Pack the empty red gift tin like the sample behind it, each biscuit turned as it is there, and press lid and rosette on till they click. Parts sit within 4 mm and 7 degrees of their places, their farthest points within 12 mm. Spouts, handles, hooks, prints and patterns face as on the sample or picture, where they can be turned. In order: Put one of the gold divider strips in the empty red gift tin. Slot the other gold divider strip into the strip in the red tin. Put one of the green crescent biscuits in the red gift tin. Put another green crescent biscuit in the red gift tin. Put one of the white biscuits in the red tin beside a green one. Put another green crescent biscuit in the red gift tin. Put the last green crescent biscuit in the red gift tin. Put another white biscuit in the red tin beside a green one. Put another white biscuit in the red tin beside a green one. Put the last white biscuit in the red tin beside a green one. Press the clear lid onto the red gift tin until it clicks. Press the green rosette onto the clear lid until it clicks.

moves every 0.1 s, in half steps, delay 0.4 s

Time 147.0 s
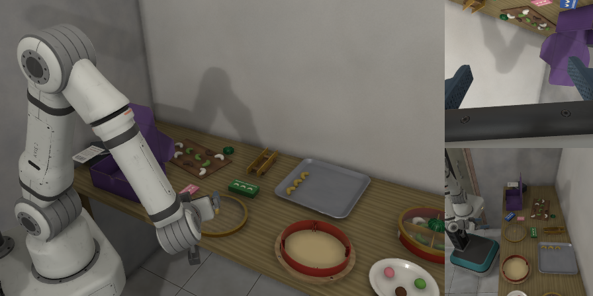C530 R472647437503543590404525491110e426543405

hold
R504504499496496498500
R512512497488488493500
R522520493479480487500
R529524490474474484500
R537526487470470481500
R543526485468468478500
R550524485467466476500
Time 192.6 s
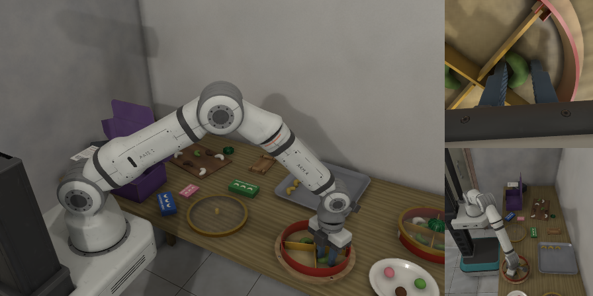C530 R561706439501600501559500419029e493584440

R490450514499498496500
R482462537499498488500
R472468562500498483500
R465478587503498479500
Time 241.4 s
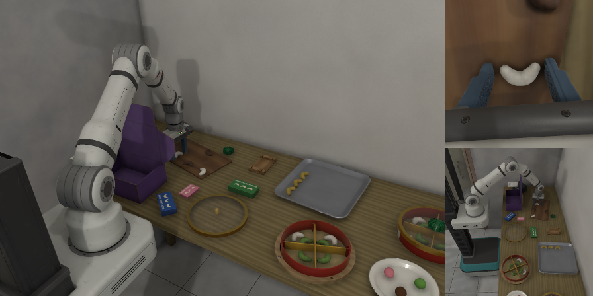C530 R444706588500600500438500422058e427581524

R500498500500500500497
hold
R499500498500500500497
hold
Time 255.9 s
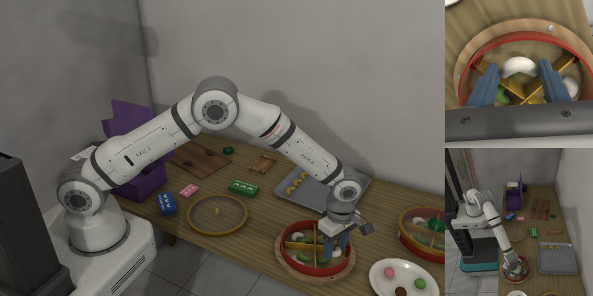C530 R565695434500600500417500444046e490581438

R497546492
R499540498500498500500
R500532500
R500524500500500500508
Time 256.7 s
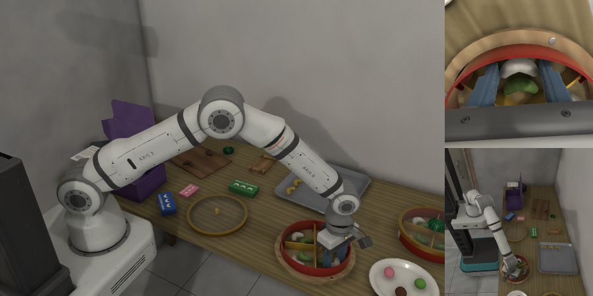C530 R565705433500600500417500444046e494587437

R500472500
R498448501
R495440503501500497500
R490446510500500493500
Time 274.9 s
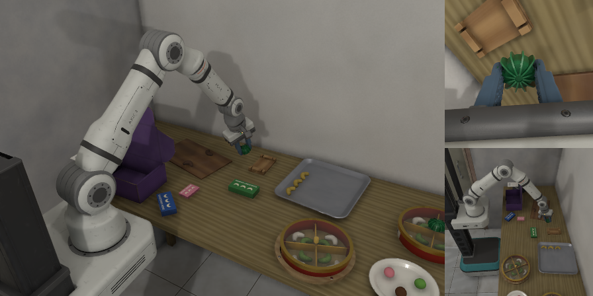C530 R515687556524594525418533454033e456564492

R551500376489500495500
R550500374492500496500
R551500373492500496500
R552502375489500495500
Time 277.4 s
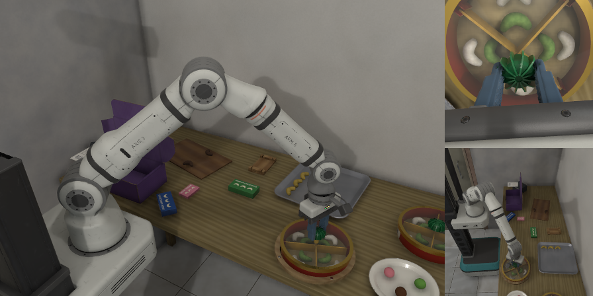C530 R556690448500600500417500444033e484572445

R500518500
R500522500
R500520500
R500518500
R500514500
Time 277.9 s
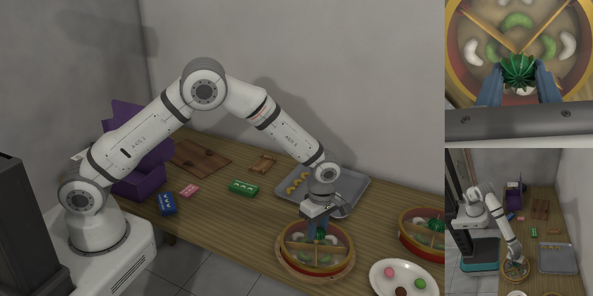C530 R556691448500600500417500444033e484572445

R500512500
R500512500
R500518500
R500522500
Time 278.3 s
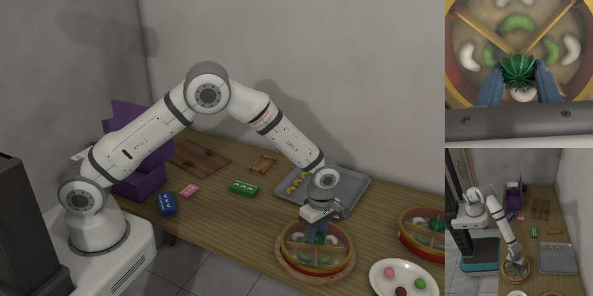C530 R556695448500600500417500444033e486574445

R501526502
R501530502
R501532502
hold
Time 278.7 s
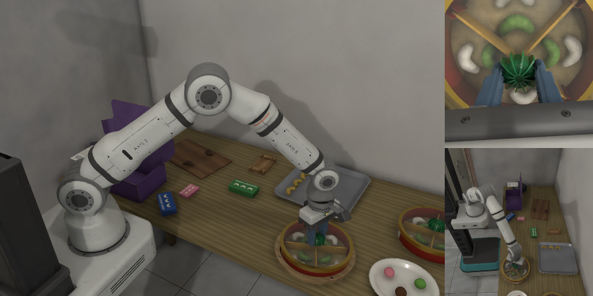C530 R556696448500600500417500444033e487575445

hold
R500520500
R500510500
R500502500
R500496500
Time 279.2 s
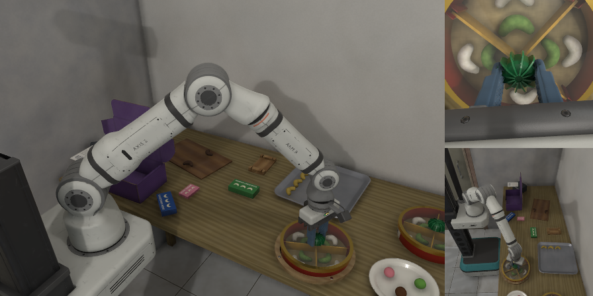C530 R556696448501600500417500444033e487575445

R500494500
hold
hold
hold
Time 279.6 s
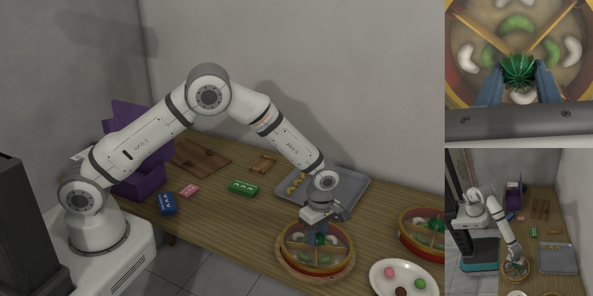C530 R556696448500600500417500444033e486575445

R500500500
R500502500500500500525
R500502500
hold
hold
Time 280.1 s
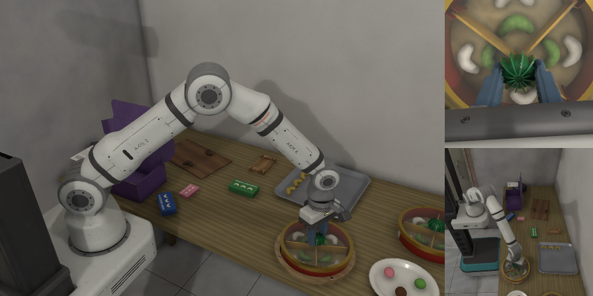C530 R556696448500600500417500444033e486575445

hold
hold
R500496500
R500476500
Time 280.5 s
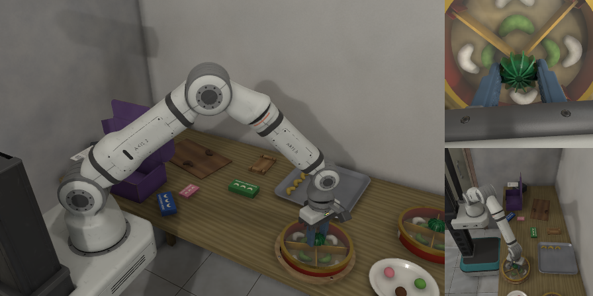C530 R556696448500600500417500444047e486575445

R500454500
R494440499501500497500
R487436499500500493522
R473432499500500483500
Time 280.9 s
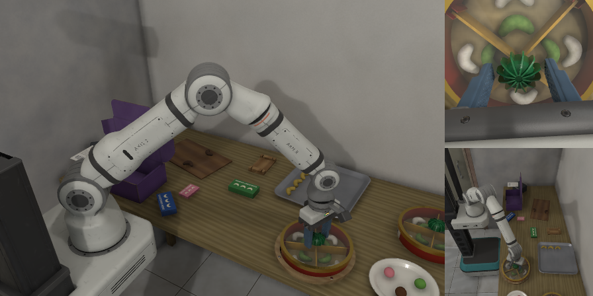C530 R556696448500600500417500444058e486574445

R458426499501500473500
R447422497501500466500
R447424497501500466500
R456438499501500473500
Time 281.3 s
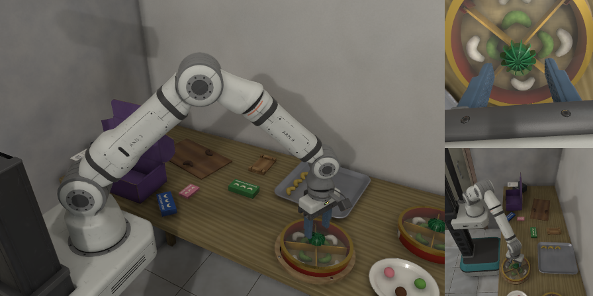C530 R554683448504600500417503444061e477564445

R467454498501500480500
R484476498500500490500
hold
hold
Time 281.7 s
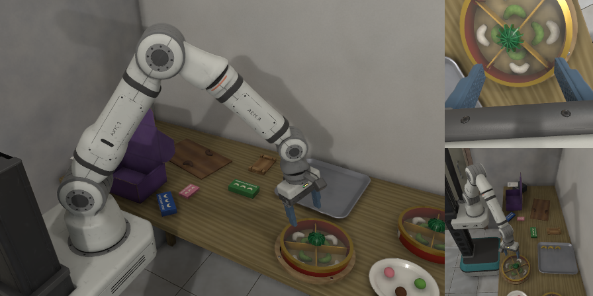C530 R545669447525597501420521444080e461551444

hold
hold
R499500498
hold
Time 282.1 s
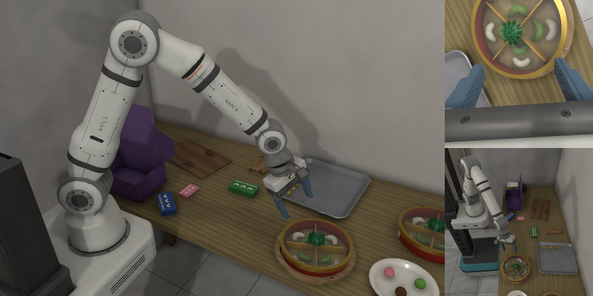C530 R541663447534594501422529444080e452546444

hold
hold
hold
hold
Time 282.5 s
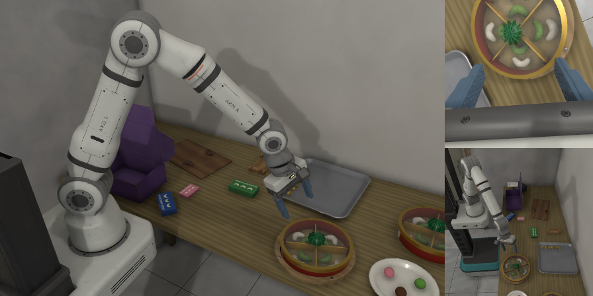C530 R541663447533594501422528444080e452546444

hold
hold
hold
hold
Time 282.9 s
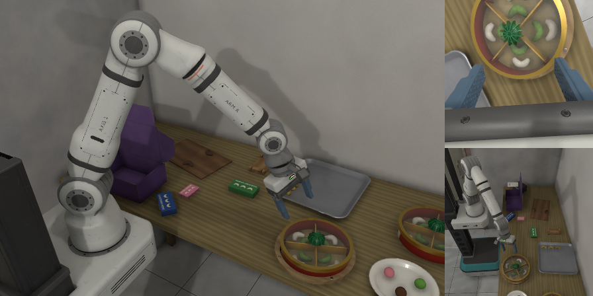C530 R541663447533594501422528444080e452546444

hold
hold
hold
hold
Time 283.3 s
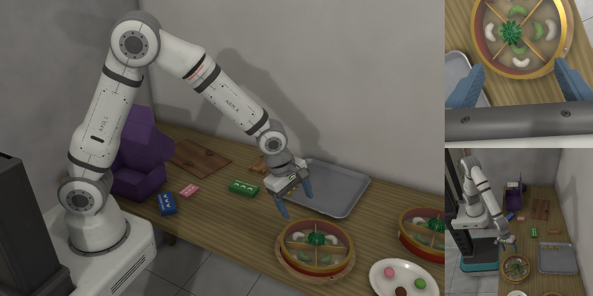C530 R541663447533594501422528444080e452546444

done
